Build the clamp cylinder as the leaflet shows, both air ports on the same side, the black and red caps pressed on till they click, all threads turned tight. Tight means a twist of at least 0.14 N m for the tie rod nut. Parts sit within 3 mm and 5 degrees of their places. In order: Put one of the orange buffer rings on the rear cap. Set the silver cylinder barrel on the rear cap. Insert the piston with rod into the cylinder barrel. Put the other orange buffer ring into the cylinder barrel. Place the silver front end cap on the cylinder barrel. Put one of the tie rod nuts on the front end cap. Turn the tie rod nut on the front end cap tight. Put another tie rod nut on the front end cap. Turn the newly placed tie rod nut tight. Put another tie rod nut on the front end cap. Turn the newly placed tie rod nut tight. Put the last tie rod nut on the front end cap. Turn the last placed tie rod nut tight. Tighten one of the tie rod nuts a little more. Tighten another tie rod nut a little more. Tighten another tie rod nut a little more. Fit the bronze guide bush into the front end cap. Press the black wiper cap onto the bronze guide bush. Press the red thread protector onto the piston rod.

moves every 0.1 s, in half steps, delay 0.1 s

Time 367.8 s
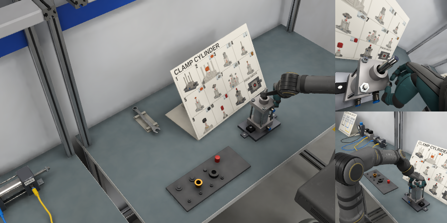C546 R592768519500600499510501600009t515524591i516555592m505537563e657699456

Ri499500500
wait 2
Rt500503500i500497500
Rt500505500i501495500
Ri501495500
Ri501495500
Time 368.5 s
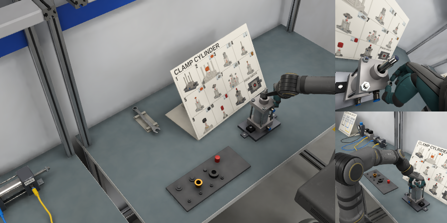C546 R592768519501600500510500600005t515527591i515552592m505537563e657699456

Rt500497500i501495500
Rt500499499i500498499m500500499
Rt500501498i500497497m501500497
Ri500497497
Rt500504499i500495498m500500497
Rm500500497
hold
Rm500500497
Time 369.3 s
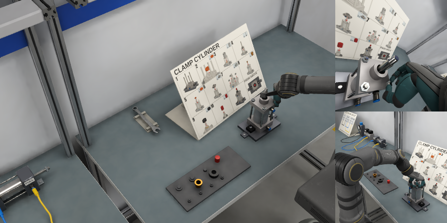C546 R592768519501600500510500600003t514528590i515550592m505537559e657699456

Rt501502499
Rm500500497
hold
hold
hold
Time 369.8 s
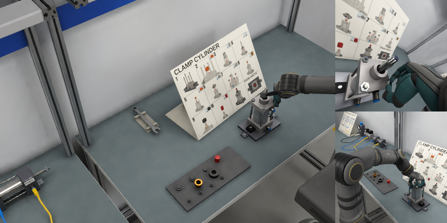C546 R592768519501600500510500600003t515528590i515549592m505537555e657699456

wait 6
Rt500501499i500499499m500500501
Rt500498500i500504500m500500502
Rt499497500i501505500m500500503
Rt496498500i504503500
Rt492499500i508500500m500500502
Rt490502500i509497500m500500502
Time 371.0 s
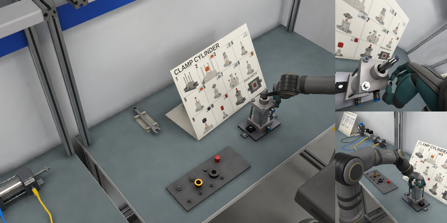C546 R592768519501600500510500600007t513525590i517554592m505537557e657699456

Rt493503500i506496500
Rt498505500i501495500
Rt503506499i497493498m500500501
Rt505507499i495492498
Rt505504499i496495498
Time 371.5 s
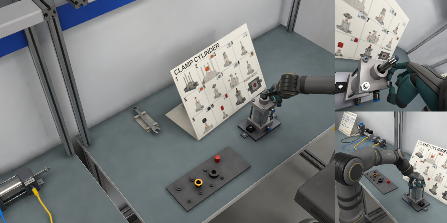C546 R592768519501600500510500600000t506531589i523547592m505537559e657699456

hold
Rt505503498m500500501
Rt506503498i497496497
Rt506503498i496496497
Rt506504498i495496497
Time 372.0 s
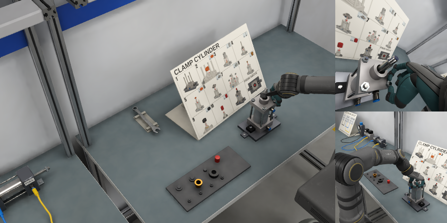C546 R592768519501600500510500600001t509529590i521549593m505537560e657699456

Rt506504498
hold
Rt504505498
Rt502498500i499501500
Rt502497500i499504500
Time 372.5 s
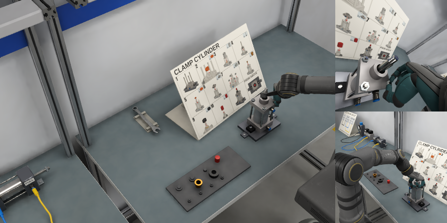C546 R592768519501600500510500600002t515528590i516550593m505537560e658699456

Rt501496500
Rt498497500i502503499
Rt493499500i506500499
Rt489501500i509498500
Rt490503500i508497500
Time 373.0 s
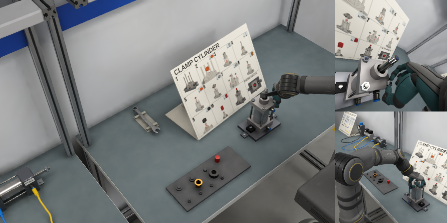C546 R592768519501600500510500600007t512525590i519553592m505537560e657699456

Rt495504500i504495500
Rt501506499i499494499
Rt505507499i496492498
Rt506506499i496494498
hold
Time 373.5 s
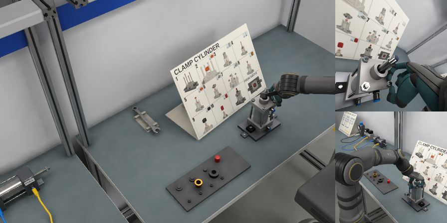C546 R592768519501600500510500600000t506531590i523547592m505537560e657699456

Rt505503499i496496498
Rt505503498
Rt506503498i496496497
Rt506503498i496496497
Rt506504498i496496497
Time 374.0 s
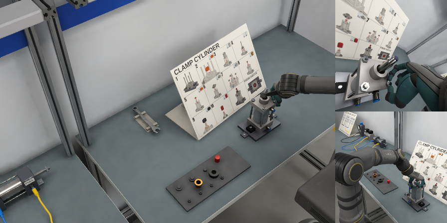C546 R592768519501600500510500600001t510529590i520549593m505537560e658699456

Rt506504497
Ri498495497
Rt502499500i498500500
Rt502498500i499502499
Rt502496500i499505499
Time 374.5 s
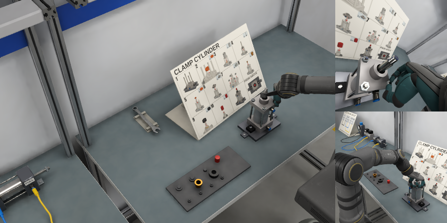C546 R592768519501600500510500600002t515528590i515550593m505537560e658699456

Rt500497500i501504499
Rt495498500i505502500
Rt490500500i508498500
Rt489502500i509496500
Rt492504500i505495500
